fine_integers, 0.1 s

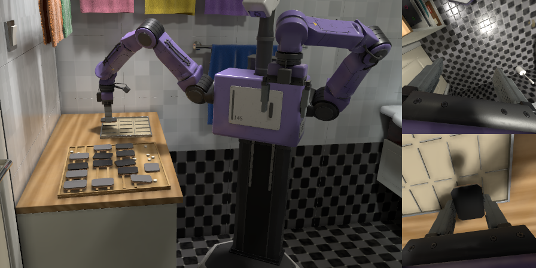R 92 -683 70, 0 0 -100, 83 56 0, 52. L 486 172 318, 0 0 -100, 0 100 0, 94. Base. Camera 1521 363 597, -87 -36 -33, -39 92 3
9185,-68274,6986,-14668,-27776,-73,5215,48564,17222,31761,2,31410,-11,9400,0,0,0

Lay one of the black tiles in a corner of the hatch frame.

3012,-72181,6867,-14793,-27719,118,4431,48549,17228,31756,3,31406,0,9400,-1,0,-3
